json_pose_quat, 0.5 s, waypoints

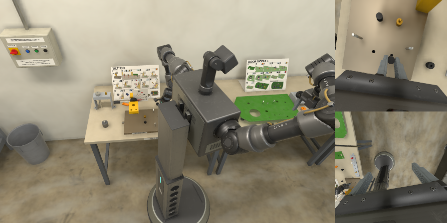R 409 -285 652, 0 0 -100, 0 -100 0, 110. L 12 507 78, -33 10 -94, 28 96 0, 18. Base. Camera -437 -650 1341, 29 64 -71, 92 -39 3
{"right": {"position": [0.409, -0.285, 0.652], "rotation": [0.001, -1.000, 0.000, 0.000], "gripper": 0.110}, "left": {"position": [0.012, 0.507, 0.078], "rotation": [0.172, -0.138, -0.975, -0.025], "gripper": 0.018}, "base": [0.000, 0.000, 0.000]}

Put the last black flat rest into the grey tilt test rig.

{"left": {"position": [0.005, 0.514, 0.058], "rotation": [0.171, -0.139, -0.975, -0.025], "gripper": 0.010}}
